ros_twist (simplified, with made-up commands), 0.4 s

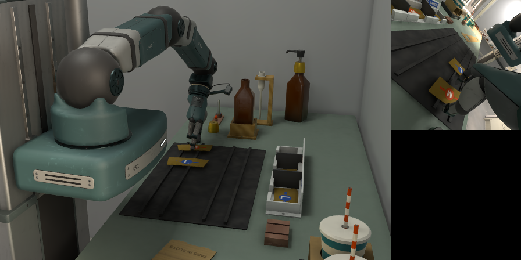R 92 544 28, -10 -1 -99, 9 -100 0, 38, tips 15 11 124, 16 84 125, 7 43 74. Base. Camera 474 -734 526, -27 91 -33, 96 29 0

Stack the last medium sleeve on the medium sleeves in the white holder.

twist: {linear: {x: 0.000, y: 0.000, z: -0.027}, angular: {x: 0.00, y: 0.00, z: 0.00}}
gripper: {position: 0.038}
thumb: {thumb_x: 0.000, thumb_y: 0.000, thumb_z: 0.000}
index: {index_x: 0.000, index_y: 0.000, index_z: 0.000}
middle: {middle_x: 0.000, middle_y: 0.000, middle_z: 0.000}
cmd_vel: {linear: {x: 0.000, y: 0.000}, angular: {z: 0.000}}
